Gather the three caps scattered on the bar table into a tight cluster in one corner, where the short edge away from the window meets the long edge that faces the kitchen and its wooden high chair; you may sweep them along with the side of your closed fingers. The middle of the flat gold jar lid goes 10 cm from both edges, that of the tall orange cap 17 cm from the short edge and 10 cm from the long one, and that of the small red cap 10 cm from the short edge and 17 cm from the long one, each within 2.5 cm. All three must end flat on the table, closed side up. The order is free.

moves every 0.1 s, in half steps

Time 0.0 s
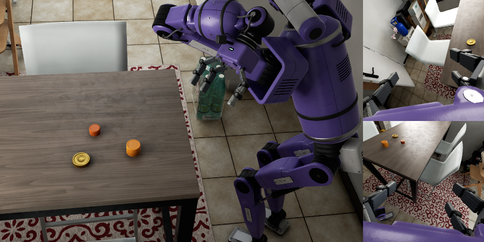C546 R553788678431564467460505592128e638810737 L542746510450562439441528576128e511744593

L500500500500500500460
L486510500499504496460e502504526
R502500502 L464526503499510490460e509508561
R505500507 L440544507496516484460e516518578
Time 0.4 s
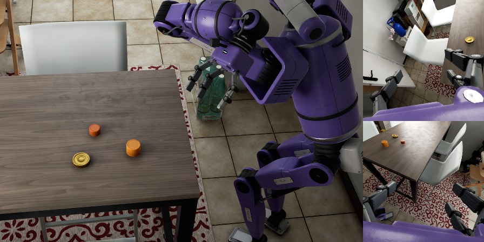C546 R554787678431564467460504592128e638810737 L536750510450564441447532579102e512745599

R506500511 L422556508495522481460e506542566
R508500511 L412562509494524477460e499562545
R510500513 L410564506494526477460
R513500518 L410564508495528479460
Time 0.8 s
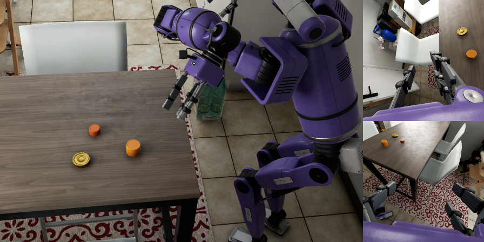C546 R556787682431564467460504592128e641810737 L517764511452570448469542585036e512757610

R517502522 L410562510493528479460
R520500523 L410562510493528481500
R518500524 L410564508495528481500
R520500525 L410564506495530481500
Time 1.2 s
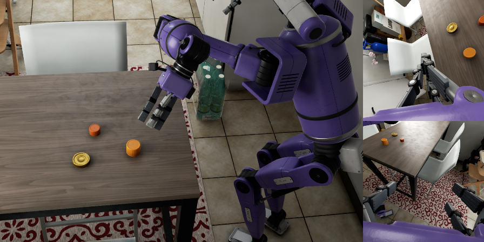C546 R560787687431564467460505592128e647812738 L497778513453576455495549587004e512769614

R523500529 L410562508495530483500
R523500529 L410562510495530483500
R523502529 L410562510495530483500
R523502529 L410564508496530484500
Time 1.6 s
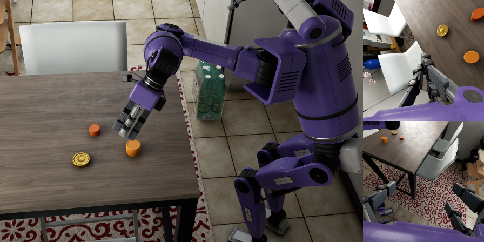C546 R565788693431564467460505592128e655813738 L477792514455581463521550584004e512778613

R521500529 L412564505496532484500
R520500527 L412564505496532484500
R520500527e517510495 L410564508496532486500
R520500525 L412564507496532488500
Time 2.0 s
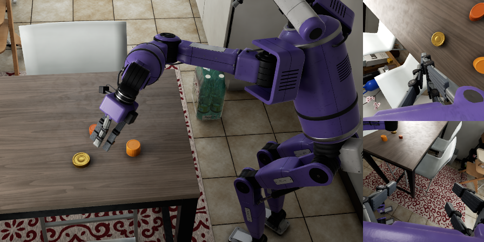C546 R570788700431564467460505592128e660815737 L457806516457585471546549574004e510784608

R517500522 L414566507496532488500
R515500520 L414566505496534488500
R515500518 L414566505496534488500
R512500514 L420562506497530490500
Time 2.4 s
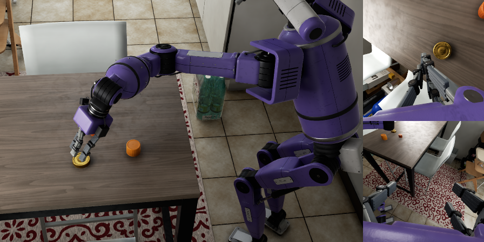C546 R573787704431564467460505592128e664816736 L438821517459589479567544559004e508789599

R508502513 L428556505497528492500
R505502509 L446546504499524494500
R505500505 L462532502500516498500
L478516499500508500500
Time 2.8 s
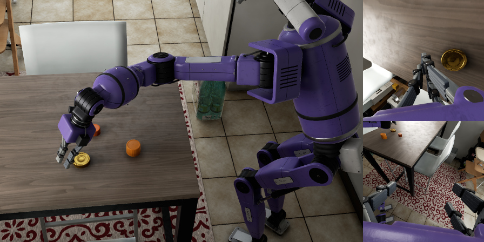C546 R574788706431564467460505592128e665817736 L427830518461591485577542548004e506791590

L494506499
R500500500
hold
hold
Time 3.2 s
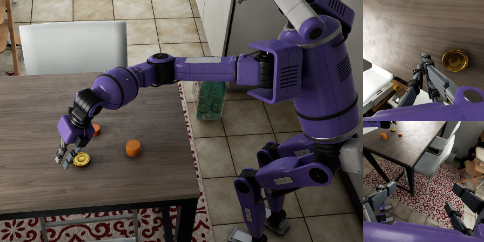C546 R574788706431564467460505592128e665817736 L427830518460591485577542548004e506792589

Le499482508
Le496458513
L500498500e496444513
Le498440510
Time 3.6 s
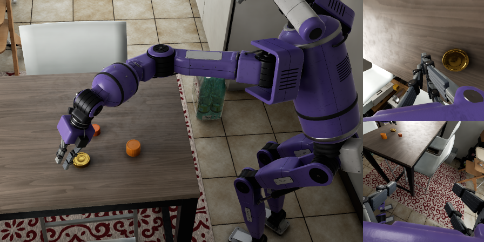C546 R574788706431564467460505592128e665817736 L427830517460590485577542547004e506784591

Le499438508
L500502500e501444504
L502518502e500474502
L507538505498502500500e501504510
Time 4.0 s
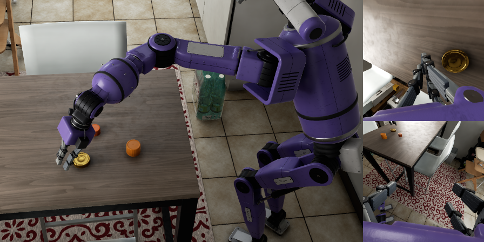C546 R575788706431564467460505592128e665816736 L427833518460590485578542547004e505773592

L511544508e503518518
L516534512
L523518517
L529506520
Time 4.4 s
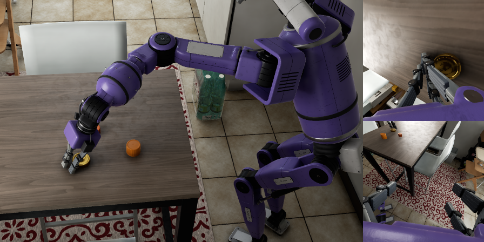C546 R574788706431564467460505592128e665817736 L432839521459590485578543546004e506776597

L536500523502492498500
L542500526502484498500
L554500536502478498500
L566500547501474496500
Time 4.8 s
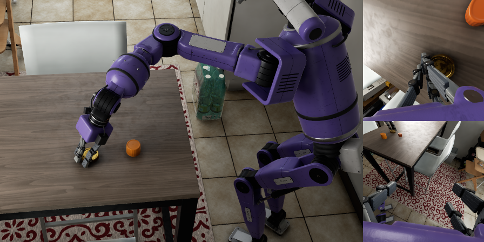C546 R574788706431564467460505592128e665816736 L442839528463591481571541557004e510775609

L571500558501472496500
L575502570501470496500e548490592
L574502576503472495500
L569500583504474497500
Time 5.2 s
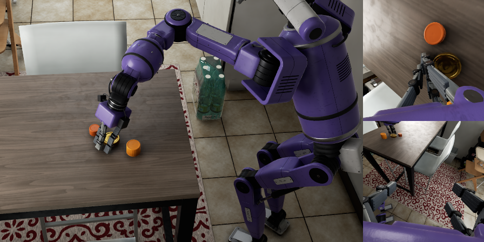C546 R574788706431564467460505592128e665816736 L459839544469592475558539571004e520773628

L564502585503476495500
L560502588503480495500
L557502593507484495500e566486565
L555502595511486492500e565478557
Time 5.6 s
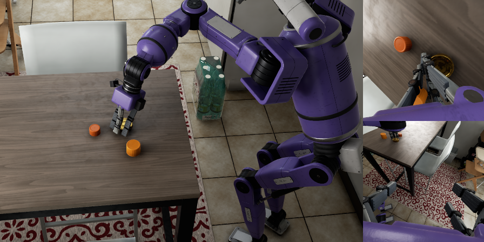C546 R574788706431564467460505592128e665816736 L472839564475593475548535580003e535772646

L551502595515490492500e559476546
L549502598519494491500e554474536
L545504598519496489500e549456527
L543504599519496489500e547424519
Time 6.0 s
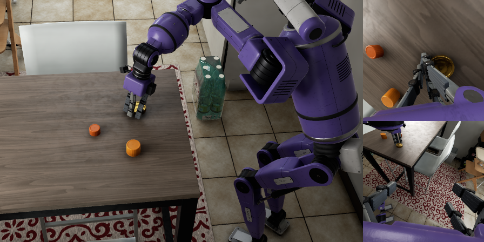C546 R574788706431564467460505592128e665817736 L482840586482597485546522586003e548765655

L543502599519500491500e546402507
L543500599519502493500e547414505
L538500589515504494500e543438504
L531502574511504494500e535454501
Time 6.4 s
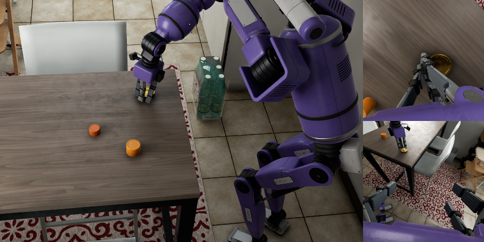C546 R574788706431564467460505592128e665816736 L491840606486599497549509587002e559748657

L523502559508504497500e528466500
L519502544506504497500e520470497
L512500528506504497500e512480498
L507500517e506492499
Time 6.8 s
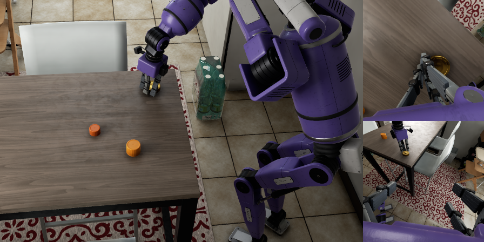C546 R574788706431564467460505592128e665817736 L495840615488599502551505586002e564742657

L503502508
hold
hold
L487484484e492516503
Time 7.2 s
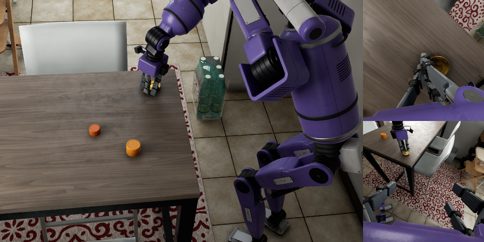C546 R574788706431564467460505592128e665817736 L495840615489599502551504586002e564741657

L473466466e480518499
L456460448499504504500e462522492
L443460434497506509500e451510481
L437468429498508510500
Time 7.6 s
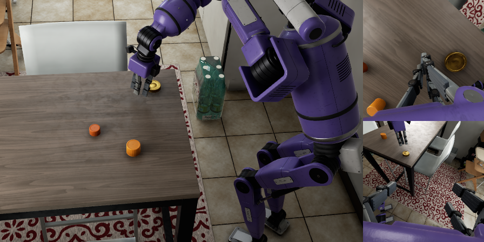C546 R574788706431564467460505592128e665817736 L484831603485599501554507584004e557745655

L434476425496510511500
L434482423494510511500
L434486423494510513500
L432490423496510513500e440496452
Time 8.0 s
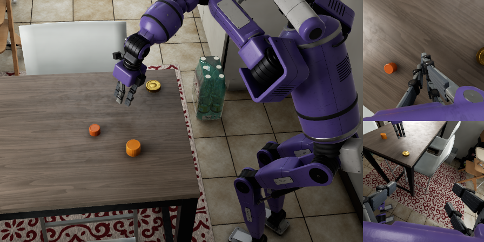C546 R574788706431564467460505592128e665817736 L470827585476597499559515579004e543744646

L432492423496510511500e439498446
L432496423494508513500e443502446
L434500425494508513500
L434502425494510513500
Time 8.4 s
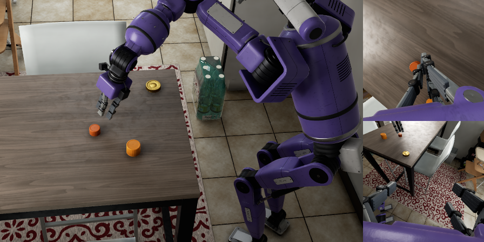C546 R574788706431564467460505592128e665817736 L455826568468595497563523574004e529745633

L432504425494510513500
L439506432494508511500
L449508443495506509500
L461508459497506509500
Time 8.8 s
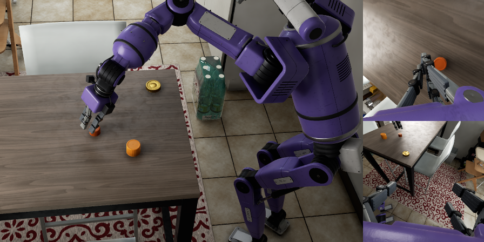C546 R574788706431564467460505592128e665817736 L442828553462592496566530569004e519750620

L476506473497504507500
L488504488
hold
hold
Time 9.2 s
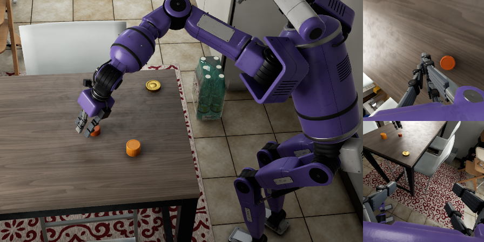C546 R574788706431564467460505592128e665817736 L440829551460591495566533568004e517751617

hold
hold
L503520504
L507540507e498510502
L510544511
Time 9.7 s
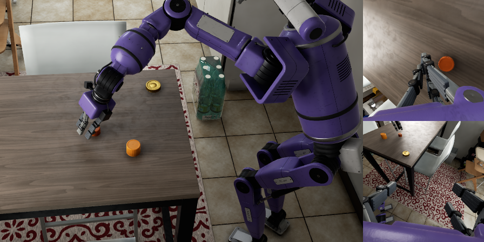C546 R574788706431564467460505592128e665817736 L441833552460591495566533568004e517753617

L514534514
L521520519
L524508525
L527502532500504500500
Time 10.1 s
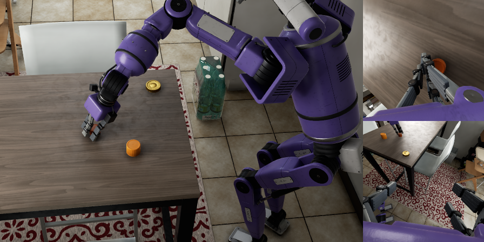C546 R574788706431564467460505592128e665816736 L445838556459591495566533568003e519754622

L532500538502508498500
L543500544502508498500
L552502551502510498500e534476537
L562500559501512496500
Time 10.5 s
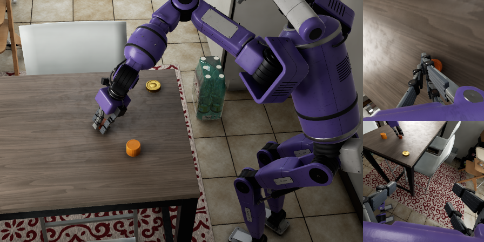C546 R574788706431564467460505592128e665817736 L454838566460592499570532564003e525750630

L568500564501510496500
L572502564503508495500
L574502562503506495500e556478546
L574502562501506496500e561476545
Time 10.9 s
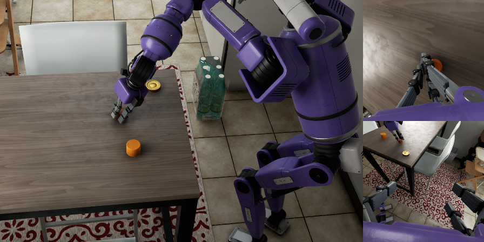C546 R574788706431564467460505592128e665816736 L470838580462592502575529559003e537746641

L574500562501504496500
L576500559503502495500
L574502560503500495500e575518553
L564502551501498496500e577524553
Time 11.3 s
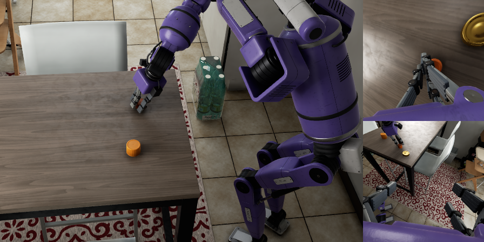C546 R574788706431564467460505592128e665816736 L486838594464593504577527558003e553745653

L553502545502496498500e560492525
L542502534e541460502
L532500525502498498500e529454494
L521500517
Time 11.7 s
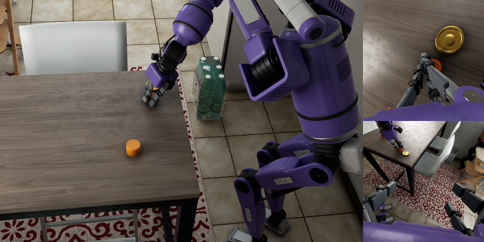C546 R574788706431564467460505592128e665817736 L496838602465593504576526560003e564740657

L512500510
L505502505
hold
hold
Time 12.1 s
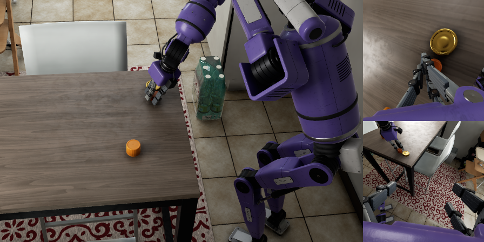C546 R574788706431564467460505592128e665817736 L498838603465594504576525560003e567739657

hold
L495484483e491500497
L488466461500498500500e481508497
L483458438502490500500e462520492
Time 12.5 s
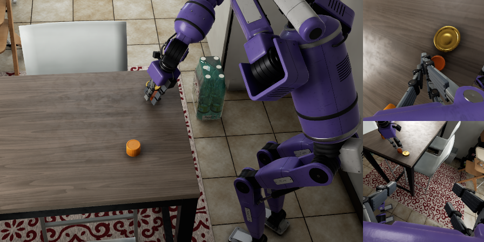C546 R574788706431564467460505592128e665816736 L497834599465594504575525561004e565740657

L480460422504482499500e444506476
L479468412506474499500
L478472408506470499500
L482480406504468501500e433480445
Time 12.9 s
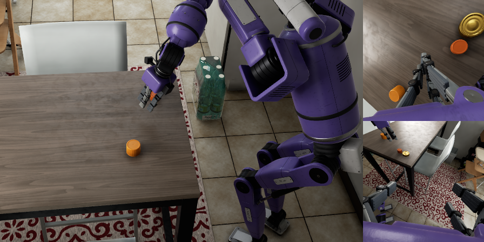C546 R574788706431564467460505592128e665817736 L492827580466594502563522574004e551739649

L482484406504466501500
L482486406506468501500
L480490406506468501500
L481494404504468501500e442494436
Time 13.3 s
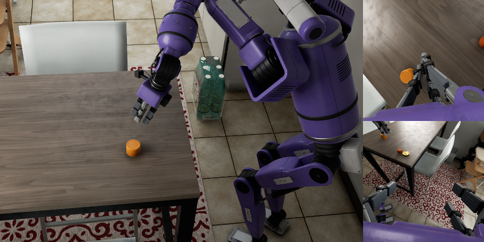C546 R574788706431564467460505592128e665817736 L488824559465594498542518589004e536736635

L482498406505468503500e445496431
L482500406507468503500e447500431
L482502406505468503500e451506431
L483506416505472503500
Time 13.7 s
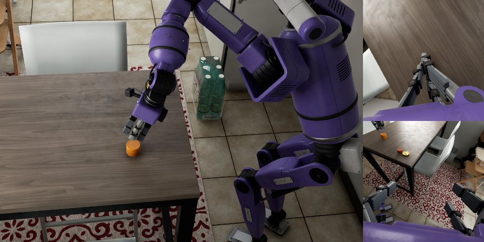C546 R574788706431564467460505592128e665817736 L485824538465593493519514597004e524736619

L485508429505476503500
L490506447502482502500
L493504465500488502500
L498502484
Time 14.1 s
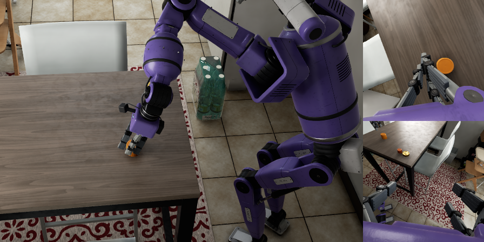C546 R574788706431564467460505592128e665817736 L482825525465593491505511599004e518738608

L499502496500498500500
hold
L500500500
L500504500
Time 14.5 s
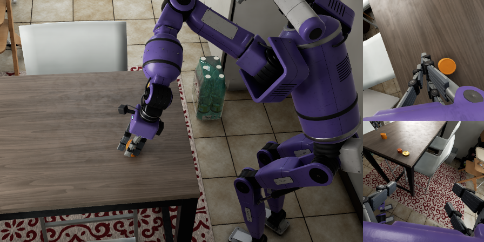C546 R574788706431564467460505592128e665817736 L482825524465593491504511599004e518738608

L501528504
L501552508
L500556514
L499546520498500500500e498518510
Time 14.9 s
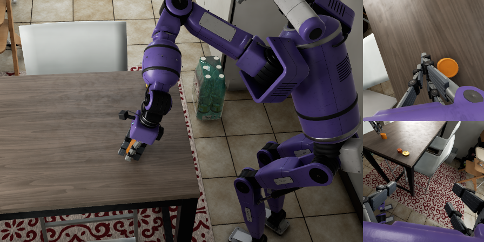C546 R574788706431564467460505592128e665817736 L482834526465593491504511599004e516743608

L498526529
L501508536
L500502542502500500500
L498502551504502501500
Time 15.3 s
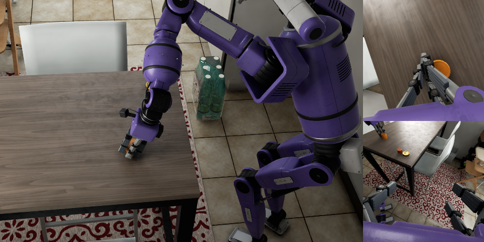C546 R574788706431564467460505592128e665816736 L482838533465593490504512599003e518744614

L497502563506502501500
L499502575508502501500e531482542
L501502585508502501500e537478547
L500502593508504501500e542482550
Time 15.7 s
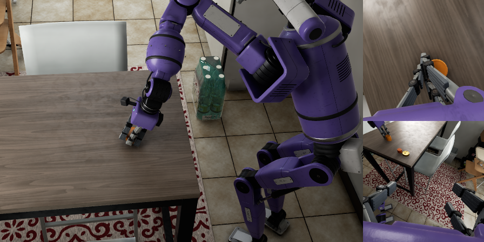C546 R574788706431564467460505592128e665816736 L482838550464593495505507600002e525740624

L501502597508504501500e547484554
L503502599510502499500
L503500599510502499500
L503500597510504500500
